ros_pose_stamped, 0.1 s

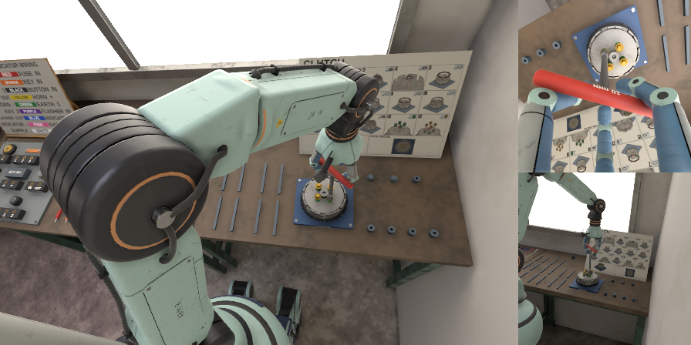R 349 -239 211, 0 0 -100, 79 61 0, 31, tips 0 -22 146, 22 11 147, -20 12 146. Base. Camera 21 -212 810, 45 23 -87, 15 -97 -18
pose: {position: {x: 0.3492, y: -0.2390, z: 0.2112}, orientation: {x: -0.443, y: -0.897, z: -0.001, w: 0.001}}
gripper: {position: 0.0310}
thumb: {thumb_x: 0.0000, thumb_y: -0.0221, thumb_z: 0.1459}
index: {index_x: 0.0222, index_y: 0.0112, index_z: 0.1473}
middle: {middle_x: -0.0204, middle_y: 0.0117, middle_z: 0.1463}
base: {forward: 0.0000, left: 0.0000, turn_left: 0.000}

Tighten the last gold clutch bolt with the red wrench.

pose: {position: {x: 0.3478, y: -0.2431, z: 0.2111}, orientation: {x: -0.533, y: -0.846, z: -0.001, w: 0.001}}
gripper: {position: 0.0306}
thumb: {thumb_x: 0.0000, thumb_y: -0.0234, thumb_z: 0.1470}
index: {index_x: 0.0196, index_y: 0.0118, index_z: 0.1470}
middle: {middle_x: -0.0204, middle_y: 0.0118, middle_z: 0.1462}
base: {forward: 0.0000, left: -0.0001, turn_left: 0.000}
